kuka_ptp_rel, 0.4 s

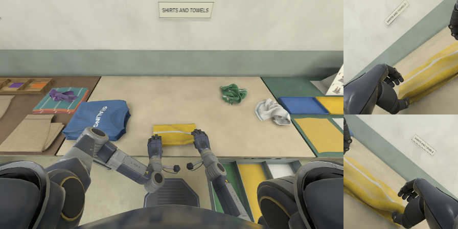R joints -10 -32 0 103 -53 1 52, 396 -138 851, 55 10 -83, 81 16 56, 41, tips 15 19 124, 21 75 125, 4 75 125, -13 75 122, -27 78 110. L joints 25 45 -146 99 -31 -105 128, 365 75 849, 56 4 -83, -83 -7 -56, 41, tips 15 -19 124, 21 -75 125, 4 -75 125, -12 -75 122, -28 -78 110. Torso joints 662. Base. Head 0 54. Camera 105 0 1513, 58 0 -81, 0 -100 0

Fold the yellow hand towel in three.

R: PTP_REL {A1 -31.21, A2 -1.02, A3 15.09, A4 11.23, A5 17.36, A6 -24.92, A7 -3.40}
R: GRIP(46.8)
L: PTP_REL {A1 5.75, A2 5.79, A3 4.01, A4 11.84, A5 4.47, A6 3.44, A7 -8.62}
L: GRIP(47.3)
